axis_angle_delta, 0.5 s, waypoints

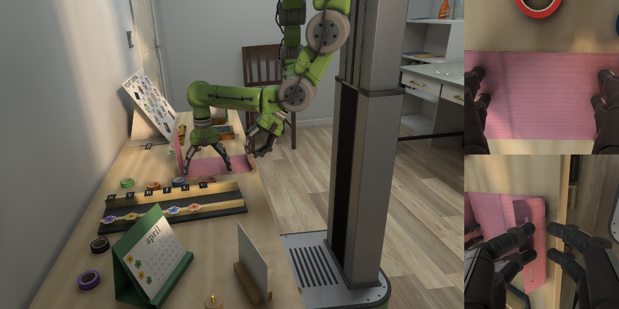R 265 -25 35, 59 0 -81, -81 -1 -59, 13, tips 19 -15 147, 18 14 146, -18 14 147, -18 -14 147. L 430 32 13, 0 0 -100, 100 0 0, 126, tips 18 74 146, 18 -74 146, -18 -74 146, -18 74 146. Base. Camera 386 1067 503, -4 -92 -40, -100 7 -7

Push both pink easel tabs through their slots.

right position: 2.0 0.0 -0.9; rotation: 0.11 0.99 0.01 2.8; gripper: 1.3; thumb: 0.0 0.0 0.0; index: 0.0 0.1 0.0; middle: 0.0 0.0 0.0; ring: 0.0 0.0 0.0
left position: -0.3 0.1 -0.8; rotation: 0.93 -0.35 -0.07 0.2; gripper: 11.7; thumb: 0.0 -0.2 0.1; index: 0.0 0.6 0.3; middle: 0.0 0.5 0.2; ring: 0.0 -0.2 0.1
base: 0.0 0.0 0.0
